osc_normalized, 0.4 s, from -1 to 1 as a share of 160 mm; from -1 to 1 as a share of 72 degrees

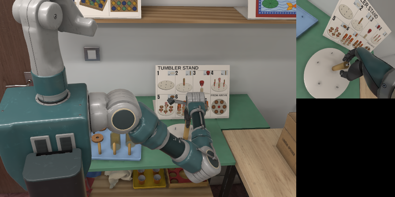R 438 -527 1028, -4 -1 -100, 95 -32 -3, 33, tips 14 23 124, 23 70 125, 6 71 125, -10 40 65, -22 39 58. Base. Camera -535 -111 1867, 81 -18 -56, -19 -98 4

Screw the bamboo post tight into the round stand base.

[0.002, -0.005, -0.003, 0.012, -0.002, 0.584, 0.31, 0.000, 0.000, 0.000, 0.000, 0.000, 0.000, 0.000, 0.000, 0.000, 0.000, 0.000, 0.000, 0.005, -0.001, 0.007, 0.000, 0.000, 0.000]
